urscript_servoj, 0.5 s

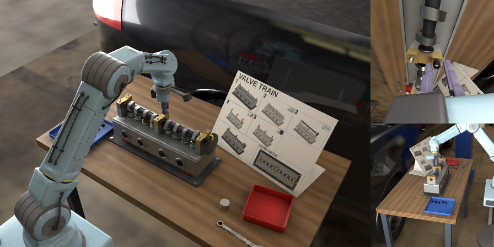R joints 11 35 20 87 -33 70 -120, 616 14 193, 1 0 -100, 92 39 0, 21. Torso joints 492. Base. Camera -224 -666 1030, 63 44 -64, 57 -82 0
servoj([0.1952, 0.6134, 0.3463, 1.5223, -0.5717, 1.2244, -2.1020])
rq_move(180)
set_torso([0.492])
set_base([0.000, 0.000, 0.0000])

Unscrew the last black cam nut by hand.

servoj([0.0361, 0.5967, 0.1247, 1.5185, -0.4206, 1.2127, -1.2364])
set_base([0.000, 0.000, -0.0002])
